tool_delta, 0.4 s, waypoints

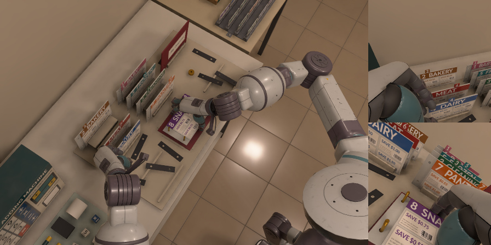R 134 1354 629, -1 100 2, -84 -2 54, 106, tips 21 -4 153, 30 123 155, 6 123 155. L -97 1179 401, 30 89 35, 85 -9 -52, 16, tips 21 -40 153, 30 -76 155, 6 -76 155. Base. Camera 1386, 8 91 41, 100 -9 0

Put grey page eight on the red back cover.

R499501497500500500504t500498500i500502500m500502500 L577479551500500500499t500500500i500500500 B500500500
